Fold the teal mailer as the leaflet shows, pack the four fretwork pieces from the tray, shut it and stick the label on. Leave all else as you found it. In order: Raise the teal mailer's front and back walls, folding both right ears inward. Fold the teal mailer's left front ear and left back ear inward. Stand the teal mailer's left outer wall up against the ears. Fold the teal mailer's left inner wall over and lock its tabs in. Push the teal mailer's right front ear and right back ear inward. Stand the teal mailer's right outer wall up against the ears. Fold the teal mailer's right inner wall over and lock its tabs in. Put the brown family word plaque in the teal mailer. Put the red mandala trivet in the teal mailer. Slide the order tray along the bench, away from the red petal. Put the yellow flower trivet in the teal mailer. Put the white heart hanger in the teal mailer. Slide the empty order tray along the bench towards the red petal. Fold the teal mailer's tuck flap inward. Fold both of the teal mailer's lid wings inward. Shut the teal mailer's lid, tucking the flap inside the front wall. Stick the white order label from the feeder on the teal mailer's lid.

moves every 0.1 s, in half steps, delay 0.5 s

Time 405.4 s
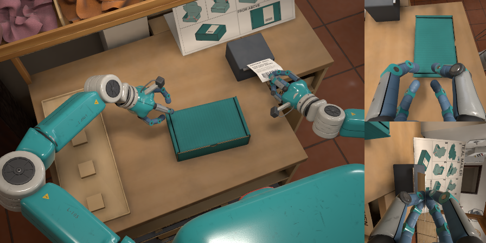C563 R557756416446527580553437557000t500494623i507500623m500507623r493500623e657744364 L479752389562577516570454445032t500523623i522500623m500478623r478500623e414692318

B490500500
B477500500
B468500499
B470500499
B481500499
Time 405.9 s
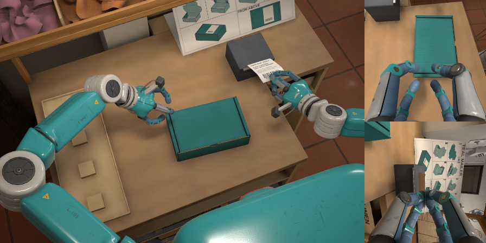C563 R556756416446527580553437557000t500494623i507500623m500507623r493500623e657744364 L479752389562577516570454445032t500523623i522500623m500478623r478500623e414692318

hold
Rt500509495i489499494m500490495
hold
hold
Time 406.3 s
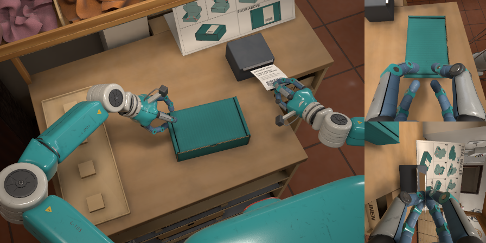C563 R560756406446527580553437557000t500494623i507500623m500507623r493500623e661744353 L483752378562577516570455445032t500523623i522500623m500478623r478500623e418692307

hold
hold
R477492475498504499500 L506504513t500495500i496500500m500505500r505500500 B500500500
R454484448496506499500 L513508524
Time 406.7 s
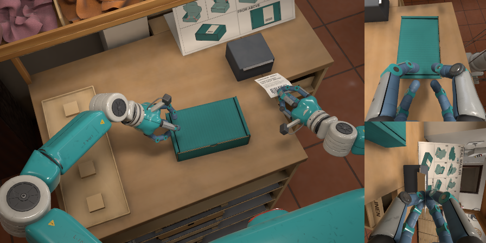C563 R561756404446527580553437557000t500494623i507500623m500507623r493500623e662744352 L484752377562577516570454445032t500523623i522500623m500478623r478500623e419692305

R447482439494506498500e425544521 L513512530t500495500i496500500m500505500r505500500
R446484441494508498500e418542522 L512512532t500495500i495500500m500505500r505500500
R446482441494508498500e409542519 L513512530t500496500m500504500r504500500
R444482442494506498500e402540515 L513510530t500499500i499500500m500501500r501500500
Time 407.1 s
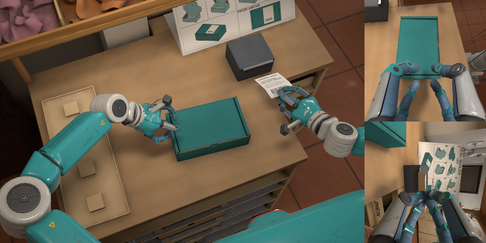C563 R561756403447527580553437557000t500494623i507500623m500507623r493500623e659746352 L484752377562577516570454445031t500523623i522500623m500478623r478500623e419692306

R433494460494504498500e401530510 L513510530t500495498i493500497m500507497r507500497
R422504479e404522509 L515512531t500499500i498500500m500501500r501500500
R417508488498500499500e409514505 L515512531t500497498i496500498m500504498r505500498
R417510490496500499500e413510502 L512512525t500495497i493500496m500508496r508500496
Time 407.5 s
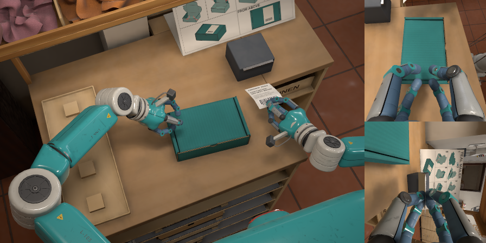C563 R548753389452532582556439556000t500494623i507500623m500507623r493500623e642756357 L487756384562577516570454445017t500515623i517500623m500484623r485500623e424696312

R417510490e416504498 L507504515t500501501i501500501m500499501r498500501
R423510490498500499500e425502495 Lr496500502
R454502493t500510494i489499494
Ri489499494m500491495
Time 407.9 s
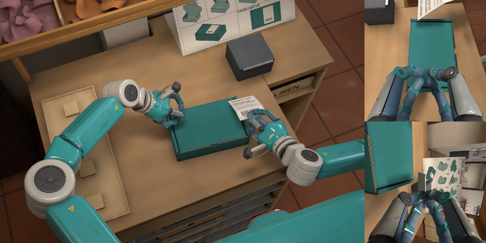C563 R534753383454534582556440557000t500494623i507500623m500507623r493500623e621761358 L490759390562577516570454445012t500513623i513500622m500487622r488500622e430699318

R501498498i489499494
Ri489499494
Ri489499494
Ri489499494
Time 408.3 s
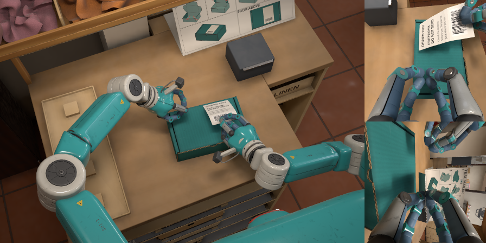C563 R516755381455536581556441558000t500494623i507500623m500507623r493500623e605762358 L491760393562577516570454445012t500513623i513500623m500488623r487500623e432700320

Ri489499494
Ri489498494 L501496498
Ri489498494
Ri489498494
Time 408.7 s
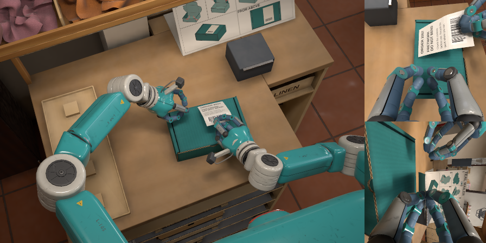C563 R516756381454536581556441558000t500494623i507500623m500507623r493500623e605762358 L491760393562577516570454445013t500513623i514500623m500487623r487500623e432700320

Ri489498494 L501496498
Ri489498494
R500506500i489498494 L508498501
R499522502i489498494 L521500505
